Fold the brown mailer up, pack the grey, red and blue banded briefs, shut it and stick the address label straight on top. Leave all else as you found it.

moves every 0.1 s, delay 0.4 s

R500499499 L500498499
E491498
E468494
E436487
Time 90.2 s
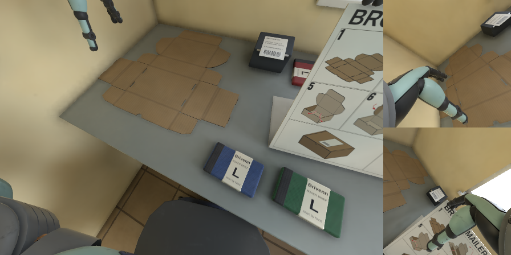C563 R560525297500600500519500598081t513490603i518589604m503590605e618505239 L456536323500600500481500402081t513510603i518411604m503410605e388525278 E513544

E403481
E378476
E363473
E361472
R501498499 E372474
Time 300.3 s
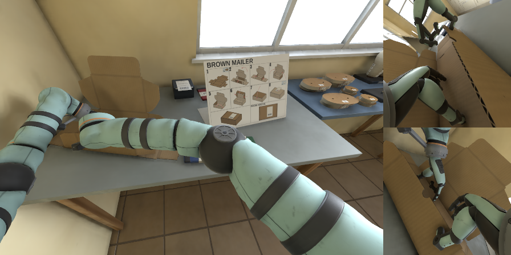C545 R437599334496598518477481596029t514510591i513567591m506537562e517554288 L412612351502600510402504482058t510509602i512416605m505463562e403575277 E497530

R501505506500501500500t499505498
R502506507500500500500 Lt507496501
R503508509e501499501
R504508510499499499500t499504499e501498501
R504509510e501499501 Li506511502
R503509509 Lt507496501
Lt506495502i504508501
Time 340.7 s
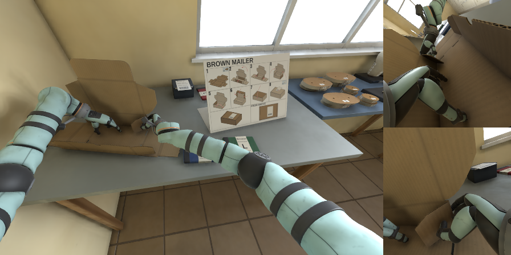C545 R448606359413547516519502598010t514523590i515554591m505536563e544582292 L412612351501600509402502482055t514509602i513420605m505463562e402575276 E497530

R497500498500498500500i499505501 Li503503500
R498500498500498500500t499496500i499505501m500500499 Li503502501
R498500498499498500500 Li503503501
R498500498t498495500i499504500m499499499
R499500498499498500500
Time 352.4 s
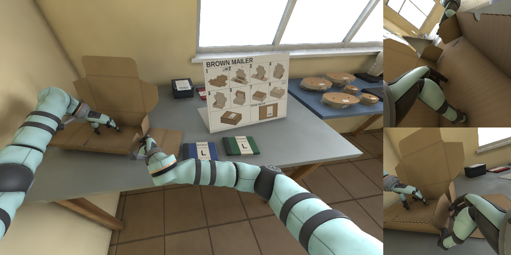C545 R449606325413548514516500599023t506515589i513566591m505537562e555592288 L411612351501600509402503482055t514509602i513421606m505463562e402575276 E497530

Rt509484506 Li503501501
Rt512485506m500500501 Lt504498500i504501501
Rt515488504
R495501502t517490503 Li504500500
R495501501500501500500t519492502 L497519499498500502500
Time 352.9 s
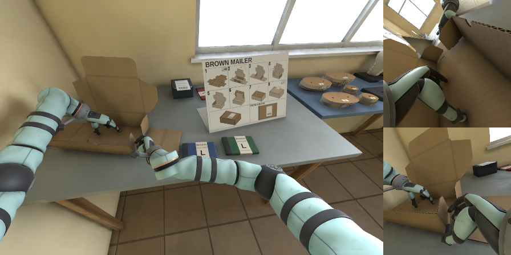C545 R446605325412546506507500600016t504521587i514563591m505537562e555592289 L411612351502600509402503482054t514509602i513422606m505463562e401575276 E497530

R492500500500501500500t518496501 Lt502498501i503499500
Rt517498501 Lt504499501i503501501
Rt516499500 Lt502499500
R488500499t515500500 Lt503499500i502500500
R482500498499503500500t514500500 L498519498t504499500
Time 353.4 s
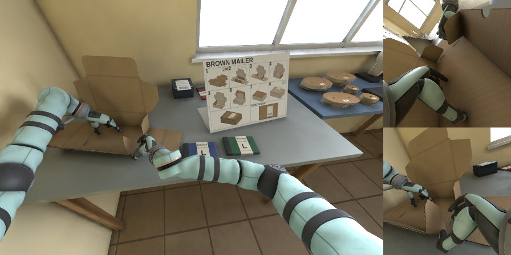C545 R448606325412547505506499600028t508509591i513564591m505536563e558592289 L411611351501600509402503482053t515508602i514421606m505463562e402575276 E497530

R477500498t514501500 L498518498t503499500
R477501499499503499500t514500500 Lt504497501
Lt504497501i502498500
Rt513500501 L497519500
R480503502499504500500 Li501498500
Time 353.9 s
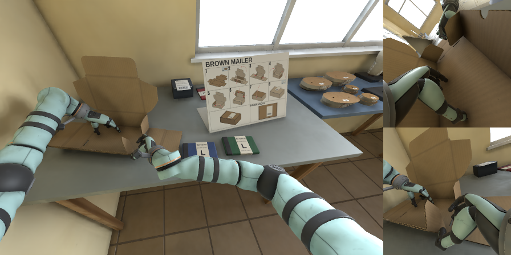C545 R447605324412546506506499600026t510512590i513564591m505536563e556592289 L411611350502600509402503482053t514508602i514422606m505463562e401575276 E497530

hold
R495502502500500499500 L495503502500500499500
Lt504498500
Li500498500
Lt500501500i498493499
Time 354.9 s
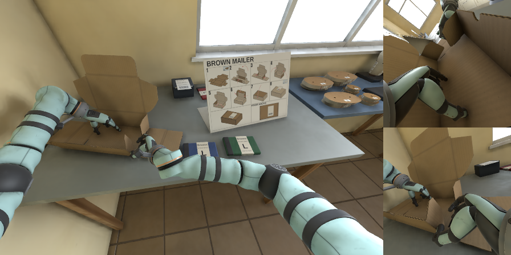C545 R449605323412547504504500600024t517514590i513564591m505536563e558592288 L411611350502600509402503482053t518505603i514416605m505463562e401574274 E497530

Rt501499502
Rt501499502
Rt501499502 Lt499500500
hold
Lt498500500
Rt503499503
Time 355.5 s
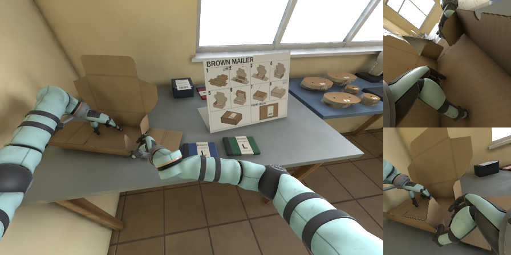C545 R449605323412547504504500600024t516514590i513564591m505536563e558592288 L412611350501600509402502482056t518506603i513411604m505463562e401574274 E497530

Lt498499500
Lt497499500
hold
Rt505500502
Lt496499500
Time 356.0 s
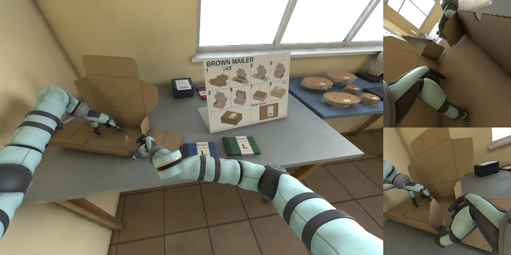C545 R448605323412547504505500600024t513514590i513564591m505536563e558592288 L412611350501600509402503482057t517506603i513411604m505463562e401575274 E497530

Rt506501502
hold
Rt506501502 Lt496499500
Rt507501502 Lt495499500
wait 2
Lt494499500
Rt506502501
hold
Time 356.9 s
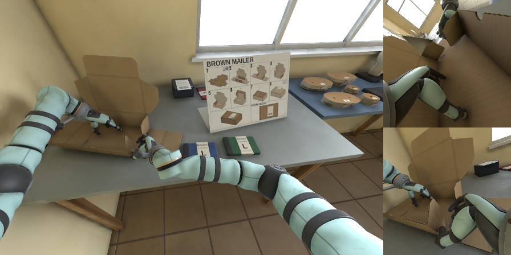C545 R449605323412547504505500600025t512513591i513564591m505536563e558592288 L412611350501600509402502482056t517506603i513411604m505463562e401575274 E497530

Lt493499500
Rt506502502
hold
Rt505502502
R494501500500502500500t505501502i500502500 Lt494498500
R498501499499506500500
R502500498499509499500t504499502
R505500497500511499500t503498502e493517487
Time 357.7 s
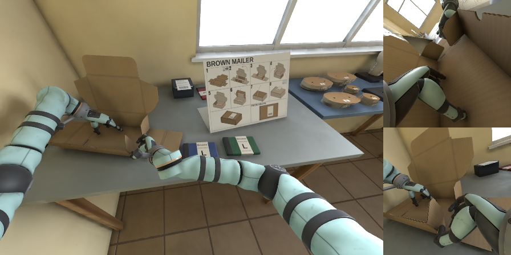C545 R448605323412547504505500600024t514514590i513564591m505536563e558592288 L412611350501600509402502481057t515506603i513411604m505463562e401575274 E497530

R506500498500510499500e492520484
R504499499500506499500t500498501 Lt494500500
Rt499498500
R500500500t497499499
Rt497500498
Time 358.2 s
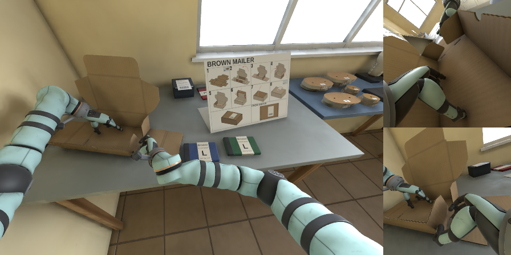C545 R452605323413547515517500599025t517514592i513566591m505536563e557599283 L412611350501600509402503481055t514504603i513411604m505463562e402575274 E497530

Rt497500498
hold
R501498500
R501498499
hold
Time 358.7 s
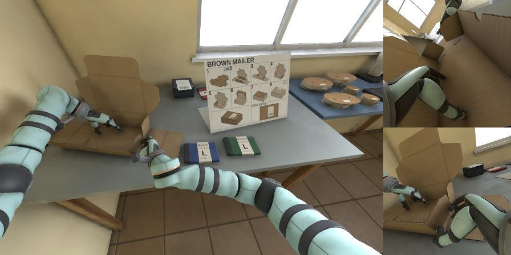C545 R452605323414547518520500598027t515512592i513566591m505536563e557600282 L412611350501600509402502481055t514505603i513411604m505463562e402575274 E497530

hold
R500499500
L500505499
L500508499
L499511499
L499513499
L498514499
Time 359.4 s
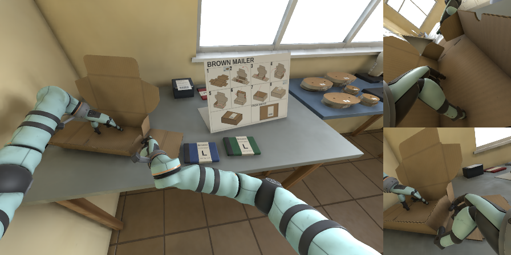C545 R453605323414548518520500598027t513512590i513566591m505536563e557600282 L412611350501600509402502481056t514505603i513411604m505463562e402575274 E497530

hold
L497515500
hold
L497515499
hold
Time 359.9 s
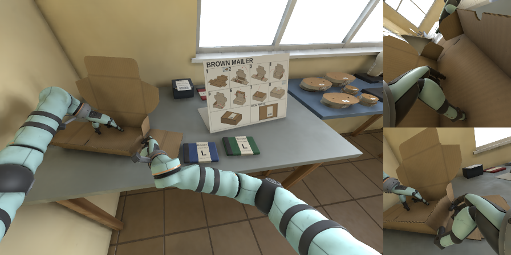C545 R452605323414547518520500598027t513512590i513566591m505536563e556601283 L412612351499600509402501481057t513506603i513411604m505463562e402575276 E497530

hold
Lt496497500
hold
hold
Li500501500
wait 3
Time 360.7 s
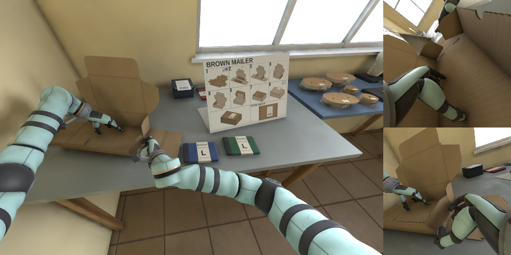C545 R452605324414547518520500598027t513512590i513566591m505536563e556601283 L412612351498600509402499481058t513507603i513411604m505463562e402575276 E497530

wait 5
Li500502500
Li500503501
Li500504501
Li500505501
Li500506502
Li500507502
Li500508502
Lt497497500i501509502
Li501509502
Li501509502
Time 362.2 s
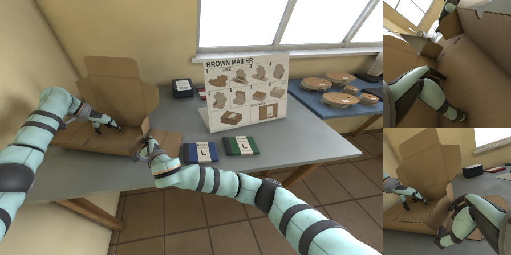C545 R452605323414547518520500598027t513512590i513566591m505536563e556601283 L412612351498600509402500481056t513507603i513413604m505463562e402575276 E497530

Li501510502
Li501510502
Li501511502
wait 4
Lt497497500
hold
R498501499 Lt498497500
R497501497
R496501496500501500500
R496501495
R495501496500500500500
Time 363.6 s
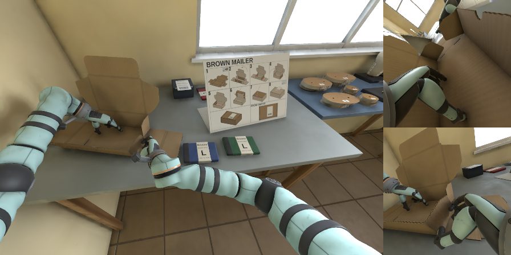C545 R452605323414547518520500598027t513512590i513566591m505536563e556601283 L412612351499600509402501481055t514507602i513417605m505463562e402575276 E497530

R494502497500499500500 Li502510502
R493502498500498500500 Lt499498501
R493501499
R493501500500498500500
R493501501500497500500
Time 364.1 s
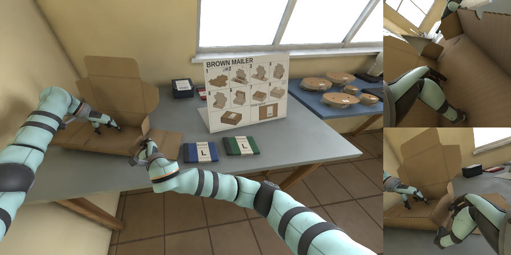C545 R451605321414547519521500598027t513512590i513566591m505536563e555602281 L412612351500600509402501481055t514507602i513417605m505463562e402575276 E497530

R492501502 Lt499497500
R492501502499498500500
R492500501499497500500i499500501
R493500501500497499500
R493501502500497499500 Lt500497501
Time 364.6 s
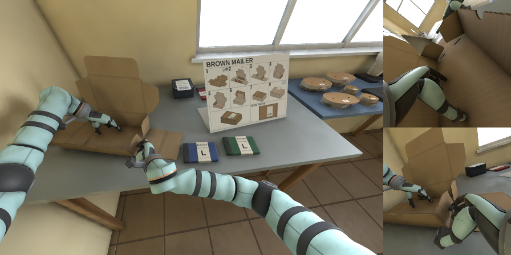C545 R449606320413546515517500599027t513512590i513566591m505536563e554602281 L412612351500600509402501481055t514508603i513417605m505463562e402575276 E497530

R492501502500498500500
R494500502500498500500e499495504
R496500501e500495504
Lt501498500
R498501501
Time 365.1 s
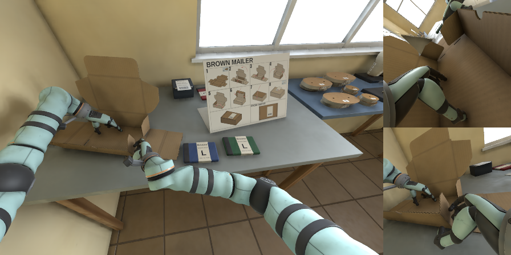C545 R446606320412547511513500599027t513512590i513566592m505536563e552600283 L412612351500600509402502481055t514508602i513417605m505463562e402575276 E497530

R498501501i500500499
R497501502t500501500i500499499 Lt502498501
R496502505499498500500t500504500i501495499m500500499
R496502507499496499500t501510498i502490497m500500497 Li501509502
R496501506500495499500t502517496i503483494 Lt502497500
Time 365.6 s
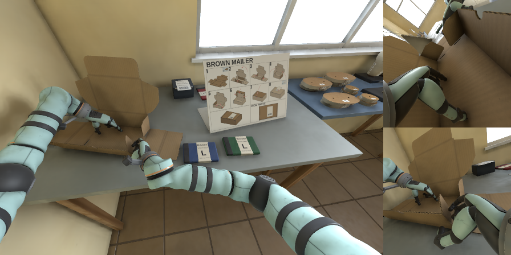C545 R445606320412547510511500599027t513512590i513567592m505536563e552598284 L412612351500600509402502482055t514508603i513417605m505463562e402575276 E497530

R496500504500495500500t502517495i503484494m500500497
R497500502499494500500t502515495i502488496m500500497 Lt503498500i501508501
R498499502499494499500t501506499i500497501
R498499502500497499500t501505500i500498503m500500497 Lt504498501
Rt500501501i499501504 Lt503498500
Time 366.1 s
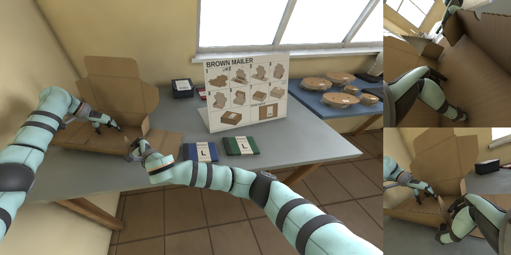C545 R443606322412547504505500600009t514523588i515554587m505537560e553596286 L412612351500600509402502482055t514508603i513418606m505463562e402575276 E497530

Rm500500498
Ri500500501m500500498
Rt501500501 Lt503498501
Ri500498500m500501499
Ri500499501m500501501
